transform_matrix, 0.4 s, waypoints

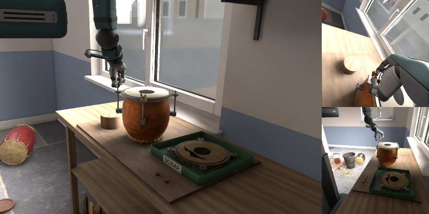R 452 333 1008, 0 0 -100, 78 62 0, 2, tips 18 34 106, 18 57 108, 7 45 62. Camera -34 -671 1274, 55 78 -30, 82 -57 4
matrix: -0.624 0.781 0.000 0.452 0.781 0.624 0.000 0.333 0.000 0.000 -1.000 1.008; gripper: 0.002; thumb: 0.018 0.034 0.106; index: 0.018 0.057 0.108; middle: 0.007 0.045 0.062

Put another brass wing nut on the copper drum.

matrix: -0.624 0.782 -0.002 0.454 0.782 0.624 -0.002 0.333 -0.001 -0.003 -1.000 1.007; gripper: 0.000; thumb: 0.017 0.038 0.104; index: 0.020 0.052 0.104
